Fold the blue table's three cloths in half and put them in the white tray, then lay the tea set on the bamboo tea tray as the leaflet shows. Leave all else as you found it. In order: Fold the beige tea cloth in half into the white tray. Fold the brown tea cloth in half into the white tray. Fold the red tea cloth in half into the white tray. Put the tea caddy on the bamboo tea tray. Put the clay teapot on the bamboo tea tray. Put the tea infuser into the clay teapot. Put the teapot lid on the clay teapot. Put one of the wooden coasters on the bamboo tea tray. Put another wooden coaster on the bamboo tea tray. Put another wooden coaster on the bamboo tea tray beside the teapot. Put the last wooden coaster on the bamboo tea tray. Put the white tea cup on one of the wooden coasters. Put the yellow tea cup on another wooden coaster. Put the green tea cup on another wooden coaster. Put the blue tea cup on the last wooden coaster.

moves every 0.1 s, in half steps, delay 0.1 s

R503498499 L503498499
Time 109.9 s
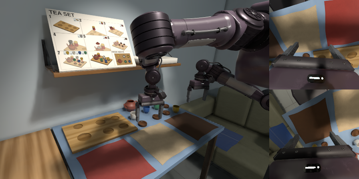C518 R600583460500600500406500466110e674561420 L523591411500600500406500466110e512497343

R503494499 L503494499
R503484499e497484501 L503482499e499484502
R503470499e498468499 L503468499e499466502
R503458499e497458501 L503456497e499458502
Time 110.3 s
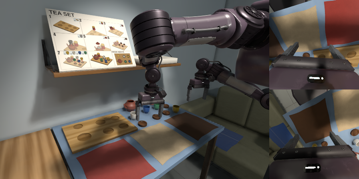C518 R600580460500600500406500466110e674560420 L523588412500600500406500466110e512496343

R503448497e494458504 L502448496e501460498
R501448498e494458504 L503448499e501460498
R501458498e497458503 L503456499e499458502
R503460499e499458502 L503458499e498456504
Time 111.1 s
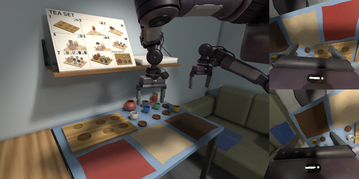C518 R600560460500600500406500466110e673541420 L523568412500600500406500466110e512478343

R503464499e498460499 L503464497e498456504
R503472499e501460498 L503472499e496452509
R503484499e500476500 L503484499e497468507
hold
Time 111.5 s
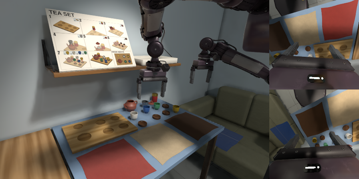C518 R600553460500600500406500466110e674533420 L523561412500600500406500466110e512468343

hold
hold
hold
hold
B502502506
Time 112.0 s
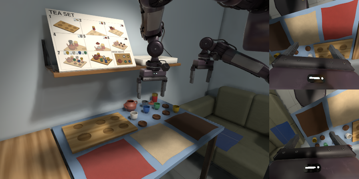C518 R600553460500600500406500466110e674532420 L523561411500600500406500466110e512467343

B505507521
B509513538
B512517551
B514520559
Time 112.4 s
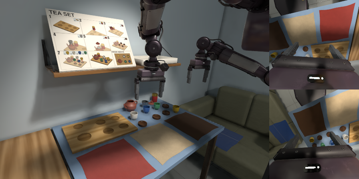C518 R592553458500600500408500461110e667532423 L518561405500600500408500460110e510467337

B514521561
B513520557
B510516548
B507511533
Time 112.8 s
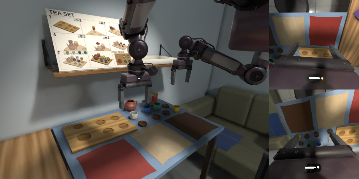C518 R565553450501600500417501445110e648532430 L502562385501600500417500444110e509468316

B503505515
hold
hold
hold
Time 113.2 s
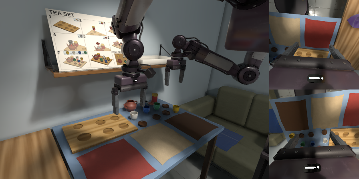C518 R558553446500600500420500439110e641532431 L499561377500600500421500439110e509467309

hold
hold
hold
hold
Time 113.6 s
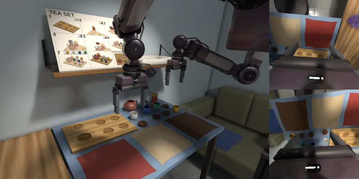C518 R558553447500600500420500440110e641532431 L499561377500600500420500439110e509467309

hold
hold
L503498499
L498500499502502501500
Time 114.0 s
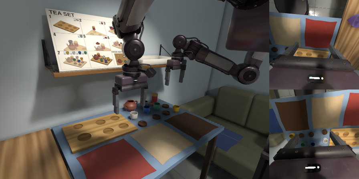C518 R558553447500600500420500440110e641532431 L500561377500600500420500439110e509467309

R501498498 L496504500504506502500
L493506501505508504500
L488506503506510507500e511514490
L485508504506514507500e515522487
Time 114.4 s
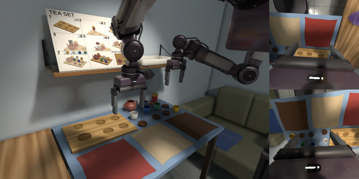C518 R558553446500600500420500440110e641532431 L498562378499600502418500442110e511469308

L483512503507516510500e522530486
L481516502508518512500e529538485
L479518502508522512500e531540485
L481520502505524513500e533544486
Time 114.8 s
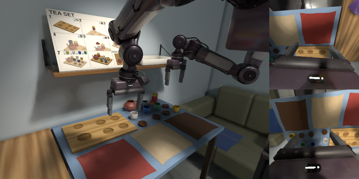C518 R558553447500600500420500440110e641532431 L493565378492599508412497453110e516476304

L481522502504524515500e535546490
L482526501501524516500e541552492
L487530500500526515500e546558497
L492534503498528514500e548560500
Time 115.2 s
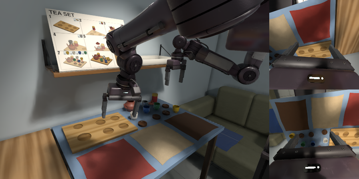C518 R558553446500600500420500440110e641532431 L489571379484598513405488470110e524486301

L497536503493530515500e548560505
L501538503492530514500e552562511
L510540507491530511500e556562517
L518542508488532508500e555562523
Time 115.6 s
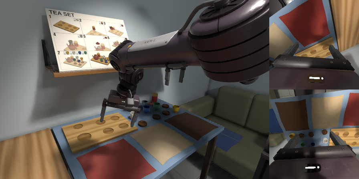C518 R558553446500600500420500440110e641532431 L487580380477596513403478493110e535500302

L525542513487532505500e554560531
L531542519486532502500e554556536
L540540523485534500500e552552539
L547538528486536498500e551548543
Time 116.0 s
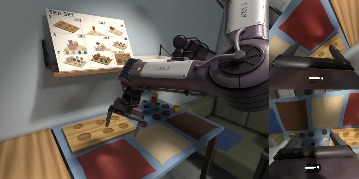C518 R558553446500600500420500440110e641532431 L492589383477597509405475519110e548513309

L549534531487536494500e547544546
L552530535488534492500e544538549
L555528538489534491500e542532548
L555524538489534491500e539528549
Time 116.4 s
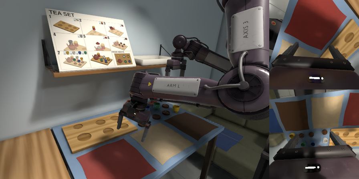C518 R558553446500600500420500440110e641532431 L502598390483598505413483546110e559523319

L554516540492532490500e537524545
L552512539494530489500e531520543
L548508535496528489500e526516538
L542506532497524492500e524514533
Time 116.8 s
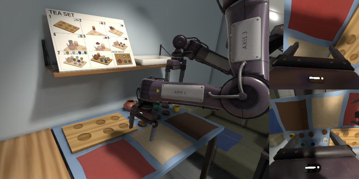C518 R558553447500600500420500440110e641532431 L514602398492600501426493567110e567528329

L538504528497520492500e520510529
L531500523499516493500e515506525
L523498517500512496500e510504518
L516500509499508497500e506504511
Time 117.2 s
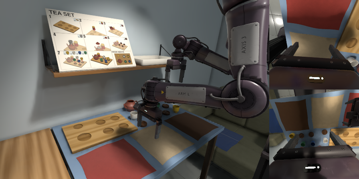C518 R558553446500600500420500440110e641532431 L522603405499600500438499578110e572530336

hold
hold
hold
hold
L503498499
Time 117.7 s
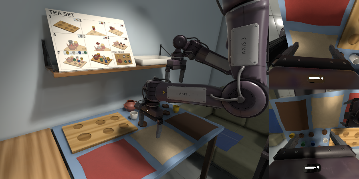C518 R558553446500600500420500440110e641532431 L523604406500600500441500580110e573530337

L505496498
hold
hold
R503504499500500500495 L502500501500500500495
R503522497 L502502501
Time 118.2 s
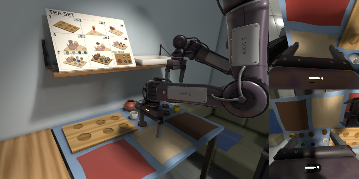C518 R558553446500600500420500440110e641532431 L524603406500600500441500580110e573530337

R505546494500498500486 L502504501500500500486
R508572493499494502500 L503506499
R509590491499490502476 L503508499502500501486
R509592489502488501500 L503508499
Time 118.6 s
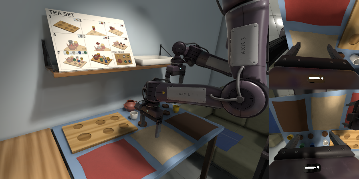C518 R558563445500600500422500438099e644532429 L524604406500600500441500580096e572530337

R508588486502486501492 L503510499500500500491
R508580486499484502500 L502510501
R508574486499480502493 L502510501500500500494
R508568486500476500500 L502510501
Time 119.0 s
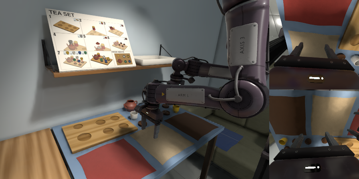C518 R560583443500600500429500430078e649533427 L524607406500600500441500580077e570530336

R509564484500472500493 L502510501500500500493
R510560483499466502500 L503508499
R510554483499464502496 L503508499500500500495
R508542486502464501500 L503510499
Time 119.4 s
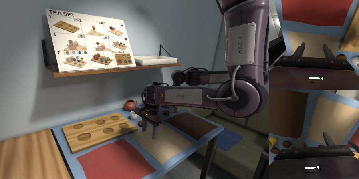C518 R561598439500600500446500416064e650533426 L524609406500600500441500580064e569530335

R506530492502464501500 L502508501
R504524495499466502500 L502508501
R504522495499468502497 L503508499
R504520495500468500500 L503506499
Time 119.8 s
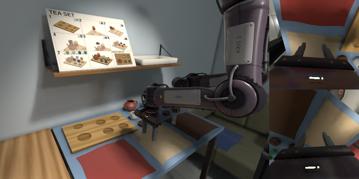C518 R562607437500600500472500404060e650533428 L524612406501600500441500580059e567530335

R504520495500466500500 L503506499499500502496
R504518495500466500500 L503506499
R506516496500468500500 L501506498502500501495
R503514497499468502500 L502506501
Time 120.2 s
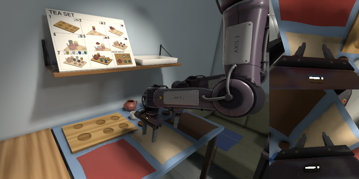C518 R563611436500600500497500400057e650533430 L524613406500600500441500580059e565530334

R503514497500466500496 L503506499
R503512497500466500500 L503506499
R503512497500468500495 L503506499
R503510497500468500500 L502504501
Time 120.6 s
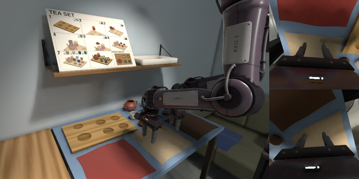C518 R563615436500600500523500403057e648533433 L524615406500600500441500580054e565530334

R503506497500468500500 L502504501500500500496
R503504499500468500500 L503504499
R503504499500468500500 L503504499
R503502499499474502500
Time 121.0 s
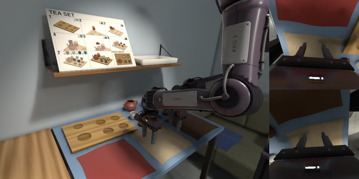C518 R563617435500600500546500411052e647532436 L524617406500600500441500580054e564530334

R503500499499482502497 L502500501
R504498500500490500497
R502498501500498500497
R502498501500500500497
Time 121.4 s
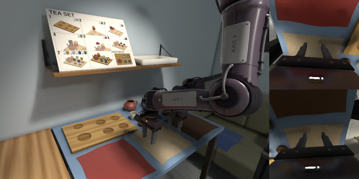C518 R564617435500600500559500420052e647532438 L524617406500600500441500580050e564530334

hold
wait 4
R503498497
hold
hold
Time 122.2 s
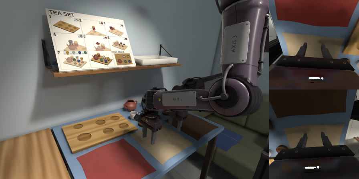C518 R564617435500600500559500420049e647532438 L524617406500600500441500580050e564530334

hold
R502504501 L503502499
R502508501 L503508499
R503512499 L501514498
R502516501 L501516498
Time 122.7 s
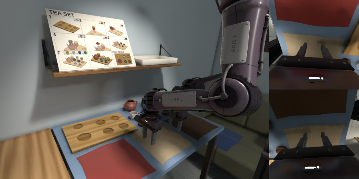C518 R564618435500600500559500419049e646532438 L524618406500600500441500580050e563530334

R502520501 L503518499
R502520501 L503518499
R503518499 L503518499
R503518499 L503518499
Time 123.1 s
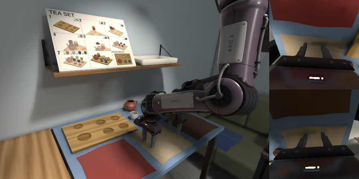C518 R564622435500600500559500419049e645531439 L524622406500600500441500580050e561530335

R502514501 L503514499
R502510501 L503508499
hold
hold
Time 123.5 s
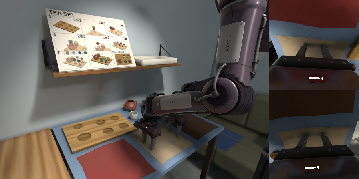C518 R564625435500600500559500420049e643531439 L524625406500600500441500580050e560530335

R501502498500500500495 L503504499498502499493
hold
L503504499500500500500
hold
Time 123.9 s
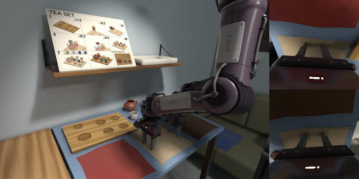C518 R564625435500600500559500420049e643531439 L524625406500600500441500581050e559530336

L503504499500500500504
hold
hold
R503502499499500502494 L503504497500500500495
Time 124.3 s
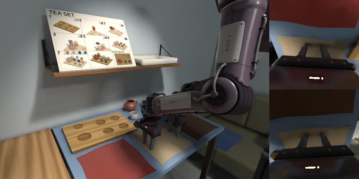C518 R564625435500600500559500420045e643531439 L524625406500600500441500581044e559530336

hold
hold
hold
hold
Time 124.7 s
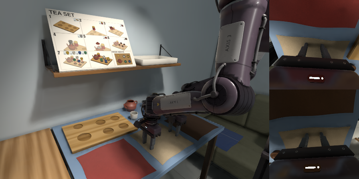C518 R564625435500600500559500420039e643531439 L524625406499600500441500581043e559530335

hold
R502502501500500500495 L503504499500500500493
hold
hold
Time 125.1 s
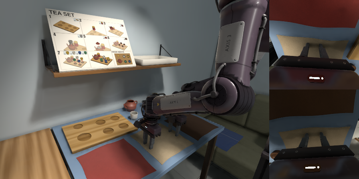C518 R564625435500600500560500420039e643531439 L524625406499600500441500581034e559530335

hold
hold
R503502499
R503502499500500500494 L503502497501500498495
hold
